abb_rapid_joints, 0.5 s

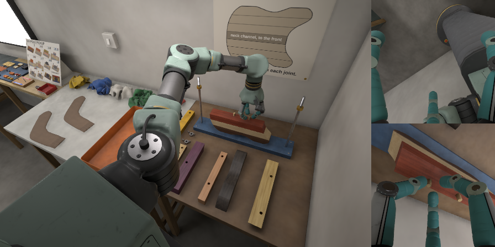R joints 93 57 107 76 59 85 14, 64 -759 157, 0 0 -100, 99 16 0, 22, tips 0 -19 146, 17 10 146, -16 9 146. L joints 129 40 -82 112 -100 136 -61, 340 175 532, 0 0 -100, 0 -100 0, 142, tips 0 82 147, 71 -41 147, -71 -41 147. Torso joints 474. Base. Camera -165 -105 787, 49 -52 -70, -80 -59 -11
T_ROB_R: MoveAbsJ [93.2,57.0,106.7,76.0,58.9,84.9,14.5], vmax, fine, tool0;
T_ROB_R: g_MoveTo 22.1;
T_ROB_R: Set_thumb [0.0,-19.2,146.0];
T_ROB_R: Set_index [16.8,10.1,145.9];
T_ROB_R: Set_middle [-15.8,9.0,145.9];
T_ROB_L: MoveAbsJ [128.9,40.4,-82.3,111.8,-99.9,136.4,-61.3], vmax, fine, tool0;
T_ROB_L: g_MoveTo 142.1;
T_ROB_L: Set_thumb [0.0,82.0,146.6];
T_ROB_L: Set_index [71.1,-41.0,146.5];
T_ROB_L: Set_middle [-71.1,-41.0,146.5];
Set_torso [473.6];
Set_base [0.0,0.0,0.0];

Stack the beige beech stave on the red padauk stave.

T_ROB_R: MoveAbsJ [99.3,42.2,107.5,109.6,69.6,77.2,-2.1], vmax, fine, tool0;
T_ROB_R: g_MoveTo 50.8;
T_ROB_R: Set_thumb [0.0,-33.5,146.9];
T_ROB_R: Set_index [29.0,16.6,146.9];
T_ROB_R: Set_middle [-28.9,16.5,146.8];
T_ROB_L: MoveAbsJ [128.9,40.3,-82.1,111.9,-99.9,136.4,-61.0], vmax, fine, tool0;
